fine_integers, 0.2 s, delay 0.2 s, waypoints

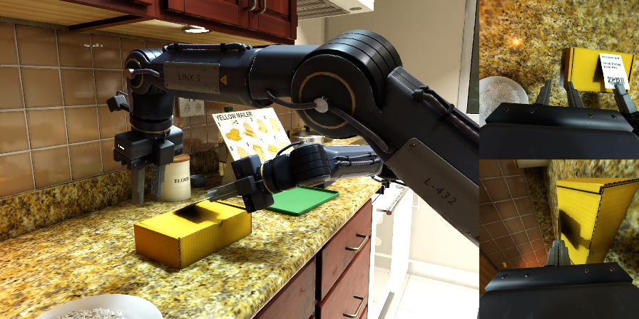R 676 9 114, 92 16 -36, -38 4 -93, 0. L 700 180 161, 30 -13 -95, -12 -99 10, 30. Base. Camera 206 634 341, 53 -83 -19, -84 -54 -2
67569,874,11430,-14945,13933,-8414,17,69965,17997,16081,29826,-1551,4653,3000,0,0,0

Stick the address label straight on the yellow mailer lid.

66984,780,10315,-14898,14003,-8467,0,69947,18025,16061,29752,-1534,4663,3000,76,0,5
